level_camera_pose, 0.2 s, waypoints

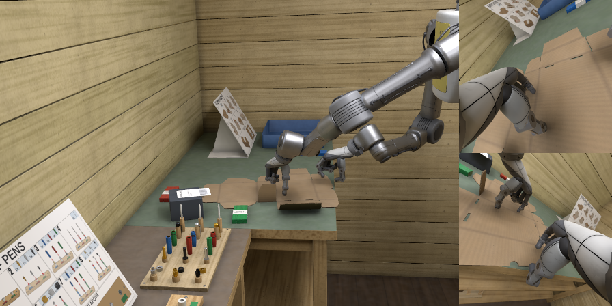R 350 690 1991, -18 98 11, -85 -21 49, 23, tips 15 24 122, 17 78 124, 7 47 81, -11 43 72. L 154 702 1948, -1 100 1, 44 1 -90, 49, tips 11 -5 133, 16 -93 136, 6 -47 80, -11 -43 71. Base. Camera 720, -1 27 96, 100 5 0
R588672748482598511415479549023t500500500i500500500m500500500r500500500 L538676737499600501544501410049t500500500i500500500m500500500r500500500 B500500500

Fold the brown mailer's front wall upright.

R587673748482598511415479549023m500500501 L539678737500600500544500410049t500497501i500493500
